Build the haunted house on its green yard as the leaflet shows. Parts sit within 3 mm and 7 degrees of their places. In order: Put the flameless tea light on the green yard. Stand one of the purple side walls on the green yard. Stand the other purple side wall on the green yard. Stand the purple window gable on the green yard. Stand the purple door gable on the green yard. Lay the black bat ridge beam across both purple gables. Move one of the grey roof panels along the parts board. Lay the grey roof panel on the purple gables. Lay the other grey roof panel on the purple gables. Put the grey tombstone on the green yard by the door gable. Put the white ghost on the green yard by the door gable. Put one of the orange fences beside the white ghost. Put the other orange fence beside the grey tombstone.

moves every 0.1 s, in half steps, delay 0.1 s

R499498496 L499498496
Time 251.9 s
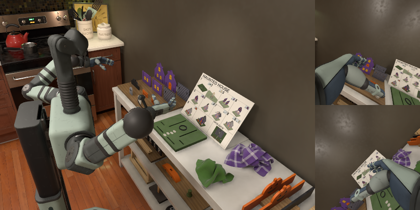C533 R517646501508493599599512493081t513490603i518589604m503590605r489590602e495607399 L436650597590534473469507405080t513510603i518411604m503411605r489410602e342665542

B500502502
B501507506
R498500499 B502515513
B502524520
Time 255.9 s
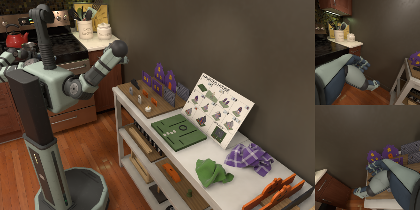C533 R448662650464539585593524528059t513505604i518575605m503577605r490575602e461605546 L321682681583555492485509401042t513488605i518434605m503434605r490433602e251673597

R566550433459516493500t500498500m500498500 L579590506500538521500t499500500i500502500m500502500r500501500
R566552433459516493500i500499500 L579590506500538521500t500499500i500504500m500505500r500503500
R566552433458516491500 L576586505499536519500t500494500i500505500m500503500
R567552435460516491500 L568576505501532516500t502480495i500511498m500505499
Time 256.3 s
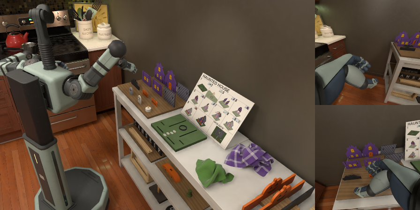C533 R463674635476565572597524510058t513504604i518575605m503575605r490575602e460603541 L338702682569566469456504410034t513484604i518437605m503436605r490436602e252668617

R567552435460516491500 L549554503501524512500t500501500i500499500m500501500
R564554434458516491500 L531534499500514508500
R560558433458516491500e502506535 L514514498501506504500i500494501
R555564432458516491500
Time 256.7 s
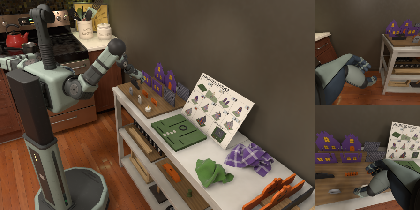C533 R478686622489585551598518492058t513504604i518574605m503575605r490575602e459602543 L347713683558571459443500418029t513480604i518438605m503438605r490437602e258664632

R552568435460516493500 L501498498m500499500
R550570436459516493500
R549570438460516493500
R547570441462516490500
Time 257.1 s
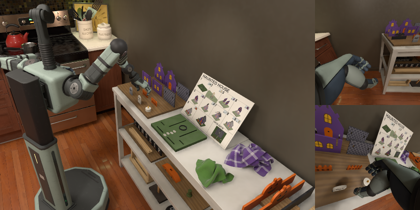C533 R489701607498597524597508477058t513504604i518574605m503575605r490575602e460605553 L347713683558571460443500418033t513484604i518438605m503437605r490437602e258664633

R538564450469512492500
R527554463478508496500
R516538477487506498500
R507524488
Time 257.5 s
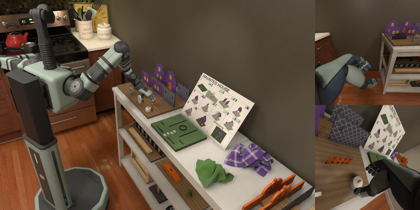C533 R497714597504600503595498468058t513504604i518574605m503575605r490575602e461613566 L347713683558571460443500418033t513484604i518438605m503437605r490437602e258664633

R501510496
hold
R499500498
hold
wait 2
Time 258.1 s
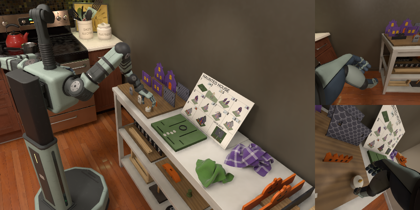C533 R497716597504600502595497468058t513504604i518574605m503575605r490575602e462615568 L347713683558571460443500418033t513484604i518438605m503437605r490437602e258664633

hold
hold
R500500494 L500496494
hold
R501498496 L501496496
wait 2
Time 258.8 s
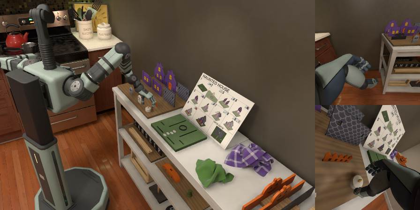C533 R497716596504600502595497468058t513504604i518574605m503575605r490575602e462615568 L347713683558571460443500418033t513484604i518438605m503437605r490437602e258664633

R499508498t500502500i500499500m500498500r500498500
R499516496t500505500i500495500m500495500r500495500
R500528494t500502500i500500499m500499500
R500536494t500505500i500498500m500499500
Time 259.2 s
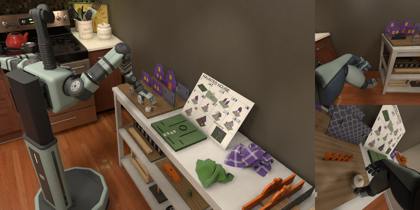C533 R497718596504600502595497468055t513505604i518573605m503573605r490574602e462616569 L347713683558571460443500418033t513484604i518438605m503437605r490437602e258664633

R499532496t500501500i500499500m500499500r500499500
R499522496t500502500m500499500r500499500
R499510496t500506500i500495500m500497500
Rt500501500i500499500m500499500
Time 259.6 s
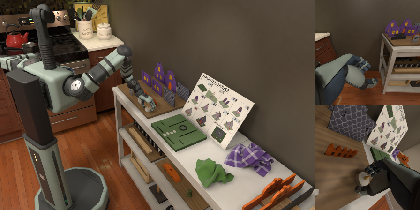C533 R497724596504600502595497468050t513509604i518571605m503571605r490571602e464620572 L347713683558571460443500418033t513484604i518438605m503437605r490437602e258664633

Rm500499500
Ri500501500
Rt501506500i500496500m500496500
Rt500508501i501498501m499498501
Ri502498501m499497501
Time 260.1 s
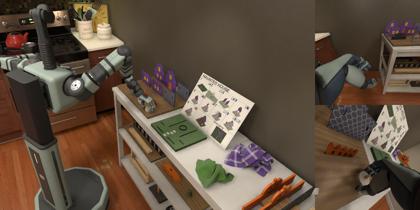C533 R497724596504600502595497468046t513511604i518569605m503569605r490570602e464620572 L347713683558571460443500418033t513484604i518438605m503437605r490437602e258664633

Rt500508500i502498501m499497500
Rt501509499i501496500m500496499
Rt501509499i500496500m500496500
Rt501510499i500495500m500496500
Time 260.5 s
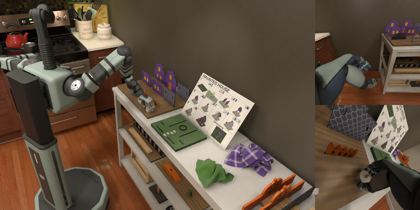C533 R497724596504600502595497468033t513520605i520566606m502565606r490570602e464620572 L347713683558571460443500418033t513484604i518438605m503437605r490437602e258664633

Rt500510498m500497500
Rt499510498
hold
hold
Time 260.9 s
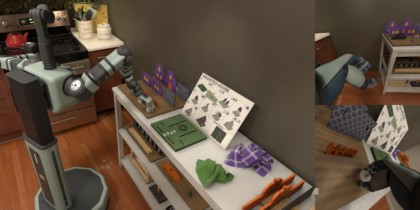C533 R496724596504600502595497468031t513522605i520566607m502565606r490570602e464620572 L347713683558571460443500418033t513484604i518438605m503437605r490437602e258664633

R501496498
R501488498
R506478492
R514468483
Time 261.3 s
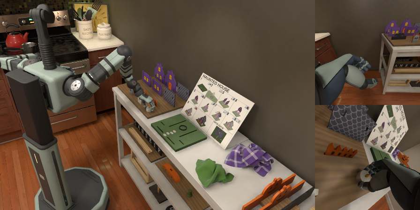C533 R497723596504600502595497468031t512522605i520566607m502566606r490570602e464620571 L347713683558571460443500418033t513484604i518438605m503437605r490437602e258664633

R536468465e514484454
R558472448e522490440
R581482429e530498425
R595490417e532506416
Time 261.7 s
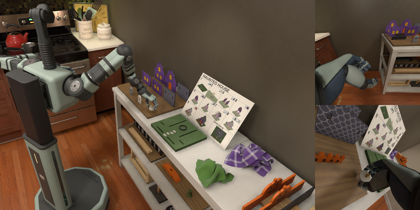C533 R504717590504600502595497468031t512522605i520566607m502566606r490570602e466616562 L347713683558571460443500418033t513484604i518438605m503437605r490437602e258663633

R601496411e530514416
R601496409499500498500e523518422
R599494409e519520428
R597494412
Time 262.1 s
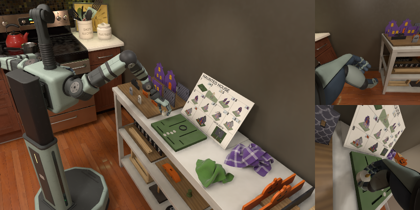C533 R525716572504600502595497468031t512522605i520566607m502566606r490570602e472618544 L347713683558571460443500418033t513484604i518438605m503437605r490437602e258664633

R594498415
R584502424
R566508439
R542514459
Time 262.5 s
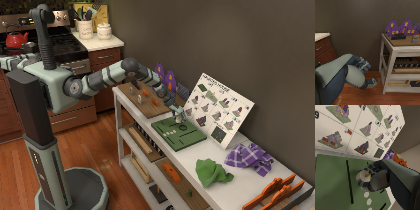C533 R545716555504600502595497468031t512522605i520566607m502566606r490570602e476623533 L347712683558571460443500418033t513484604i518438605m503437605r490437602e258664633

R521516479
R507514494
hold
R498500499
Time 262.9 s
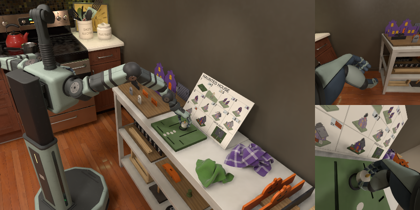C533 R551719550504600502595497468031t512522605i520566607m502566606r490570602e478627531 L347712683558571460443500418033t513484604i518438605m503437605r490437602e258664633

hold
hold
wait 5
R498498501
hold
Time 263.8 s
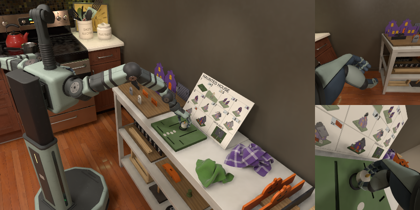C533 R551719550504600502595497468031t512522605i520566607m502566606r490570602e478627531 L347713683558571460443500418033t513484604i518438605m503437605r490437602e258664633

hold
R498498499
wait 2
R498500499496500501500
R496502501490500503500
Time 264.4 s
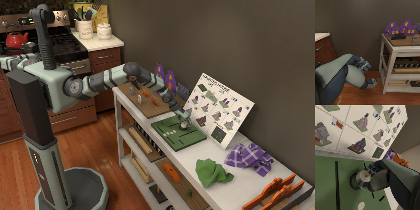C533 R551719550504600502595497468031t512522605i520566607m502566606r490570602e478627532 L347713683558571460443500418033t513484604i518438605m503437605r490437602e258664633

R495502504487500504500
R493504506483500505500
R493504506483500505500
R495504504485500504500
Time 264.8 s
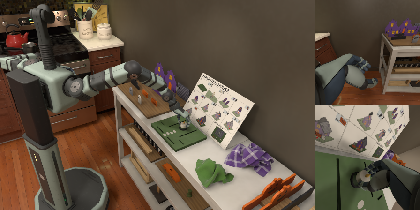C533 R550720550502600493595496468031t512522605i520566607m502566606r490570602e478628538 L347713683558571460443500418033t513484604i518438605m503437605r490437602e258664633

R496506501488500503500
R498508501
R498506501
R499502502
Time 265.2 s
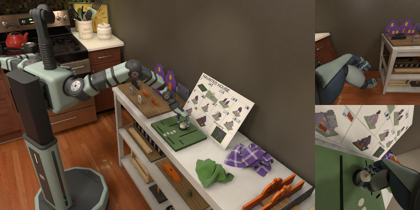C533 R549722551499599484595496468031t512522605i520566607m502566606r490570602e478629544 L347713683558571460443500418033t513484604i518438605m503437605r490437602e258664633

R501500504
R501500502504500499500
R499502498509500495500
R499502496515500494500
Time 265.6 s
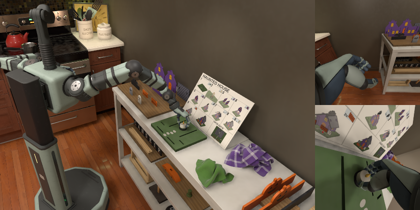C533 R549722552500599485595496468031t512522605i520566607m502566606r490570602e479630544 L347713683558571460443500418033t513484604i518438605m503437605r490437602e258664633

R498502494517500495500
R496504493517500495500
R496504495513500494500
R496504495511500495500
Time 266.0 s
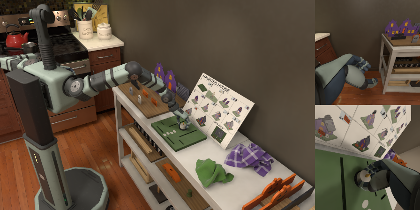C533 R549723551504600496595495468031t511522605i520566607m502566606r490570602e479629537 L347712683558571460443500418033t513484604i518438605m503437605r490437602e258664633

R497504497508500498500
R496504495
R499500496502500499500
hold
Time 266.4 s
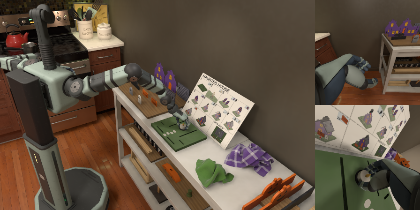C533 R549724551506600502594495467031t512522605i520566607m502566606r490570602e479629533 L347712683558571460443500418033t513484604i518438605m503437605r490437602e258664633

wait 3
Rt500504499i500497500m500498500
Rt499500500i500499500m500499500
Rt500499500i500501500m500501500r500501500
hold
Rt500499500i500502500m500502500r500502500
Rt500499500r500502500
Rt500495500i500505500m500505500r500505500
Rt501489499i499504499m501507499r500508500
Rt501488499i498504499m501508499r500509500
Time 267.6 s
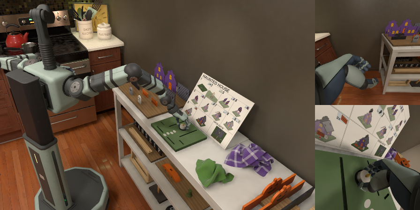C533 R549724551506600502594495467037t511519605i520569607m502569606r490573602e479629533 L347713683558571460443500418033t513484604i518438605m503437605r490437602e258664633

Ri498500499m501504499r500506500
Rm501500500r500502500
Rm500498500r500499500
R498496499i499499500m500497500r500498500
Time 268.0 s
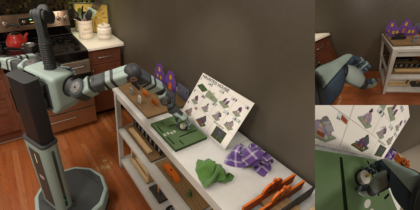C533 R549724551506600502594495467053t512508604i518572606m503575606r489581602e479629533 L347713683558571460443500418033t513484604i518438605m503437605r490437602e258664633

R498488499m500497500r500497500
R497474503500498500500m500497500r500497500
R493458512502496501500r500497500
R484450532506494500500r500497500
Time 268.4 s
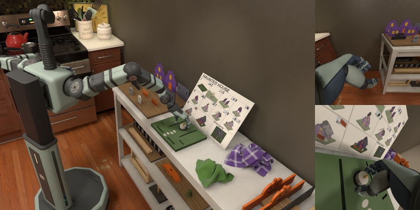C533 R549720551506600503595495468051t512508604i517571606m503572606r490578602e478627532 L347713683558571460443500418033t513484604i518438605m503437605r490437602e258664633

R474450555509490502500r500497500
R464454577513486502500r500497500e485472498
R459456595516482504500r500497500e485474500
R455458603518480503500r500497500
